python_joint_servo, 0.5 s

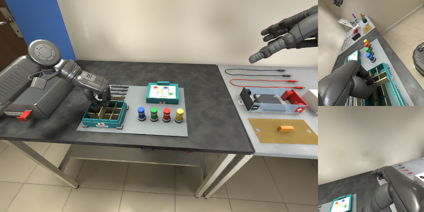R joints 114 68 -60 127 -111 83 -72, 498 -226 312, 50 55 -67, 81 -58 13, 96, tips 15 -12 123, 21 106 124, 4 106 125, -13 107 122, -28 104 102. L joints 85 47 -57 83 107 -85 -51, 547 206 69, -1 -4 -100, -7 100 -4, 0, tips 15 -38 124, 17 -50 125, 7 -45 63, -10 -42 56, -22 -41 51. Torso joints 158. Camera 183 0 437, 70 0 -71, 0 -100 0
right.servo_j([1.990, 1.183, -1.041, 2.223, -1.938, 1.440, -1.265])
right.gripper.move(0.096)
right.move_thumb(0.015, -0.012, 0.123)
right.move_index(0.021, 0.106, 0.124)
right.move_middle(0.004, 0.106, 0.125)
right.move_ring(-0.013, 0.107, 0.122)
right.move_little(-0.028, 0.104, 0.102)
left.servo_j([1.486, 0.818, -1.002, 1.457, 1.875, -1.477, -0.885])
left.gripper.move(0.000)
left.move_thumb(0.015, -0.038, 0.124)
left.move_index(0.017, -0.050, 0.125)
left.move_middle(0.007, -0.045, 0.063)
left.move_ring(-0.010, -0.042, 0.056)
left.move_little(-0.022, -0.041, 0.051)
torso.move(0.158)

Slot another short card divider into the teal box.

left.servo_j([1.443, 0.823, -1.005, 1.463, 1.858, -1.445, -0.909])
left.move_thumb(0.017, -0.048, 0.121)
left.move_index(0.017, -0.047, 0.123)
left.move_middle(0.007, -0.044, 0.062)
left.move_ring(-0.011, -0.042, 0.057)
left.move_little(-0.021, -0.041, 0.052)
